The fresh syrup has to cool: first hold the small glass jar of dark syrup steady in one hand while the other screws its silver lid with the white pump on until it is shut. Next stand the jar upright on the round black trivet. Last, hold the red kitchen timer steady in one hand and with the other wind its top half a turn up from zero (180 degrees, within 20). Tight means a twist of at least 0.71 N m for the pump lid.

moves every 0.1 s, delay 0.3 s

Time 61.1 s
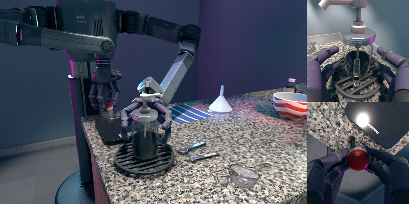C517 R443572478500600500454500411046t522468676i522533676m478533676r478467676e350488431 L491564393496526404400500504099t522559676i522441676m478441676r478558675e546498534

Rt500527489i500461483m500460483r500540482 L504491552499503501500i500506500m500505500
Ri500463484 L506496556499505501500t500499500i500504500m500504500r500496500
Rm500463484 L507500560498507501500t500491500i500516500m500516500r500484500
Rt499524491 L505502562498508500500t500499500i500501500m500502500r500499500
L503503561498508500500
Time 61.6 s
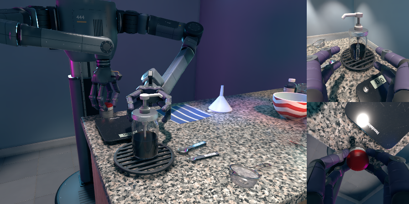C517 R443572478500600500454500411039t523471674i522529675m478530675r478470675e350488431 L493558418493526404400500507090t522554676i522445676m478444676r478555675e552493555

L500503558498508501500
L498504556499508501500r500504500
L496505557499508501500
L494506558498508501500
L491506559498508500500e477483545
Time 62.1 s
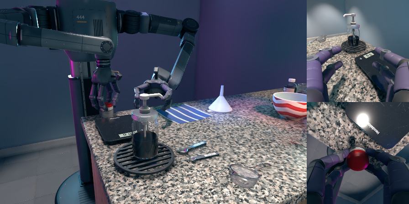C517 R443572478500600500454500411039t523471674i522529675m478530675r478470675e350488431 L494559454479522405402500521087t522553676i522447676m478447676r478553675e550484593

L489507559499508500500e477482541
L487508558498508501500e479480533
L484509559498508501500
L481509558498508501500
L482509553499508501500
